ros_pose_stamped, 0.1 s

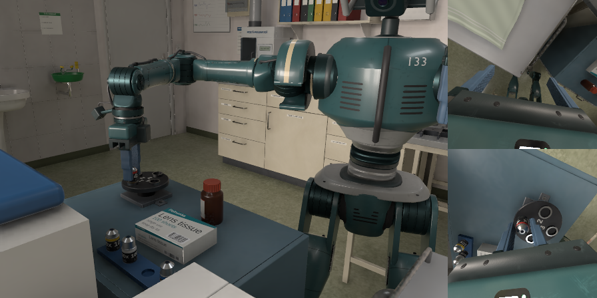R 367 -514 75, 2 0 -100, -98 -21 -2, 31. L 484 133 284, 0 0 -100, 0 -100 0, 110. Base. Camera 1029 -10 381, -88 -36 -30, -38 92 0
right_pose: {position: {x: 0.3667, y: -0.5138, z: 0.0746}, orientation: {x: -0.778, y: 0.628, z: -0.008, w: 0.005}}
right_gripper: {position: 0.0311}
left_pose: {position: {x: 0.4838, y: 0.1334, z: 0.2841}, orientation: {x: 1.000, y: 0.000, z: 0.000, w: 0.000}}
left_gripper: {position: 0.1100}
base: {forward: 0.0000, left: 0.0000, turn_left: 0.000}

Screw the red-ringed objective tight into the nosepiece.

right_pose: {position: {x: 0.3670, y: -0.5137, z: 0.0744}, orientation: {x: -0.912, y: 0.409, z: -0.008, w: 0.001}}
left_pose: {position: {x: 0.4837, y: 0.1333, z: 0.2843}, orientation: {x: 1.000, y: 0.000, z: 0.000, w: 0.000}}
base: {forward: -0.0001, left: 0.0000, turn_left: 0.000}
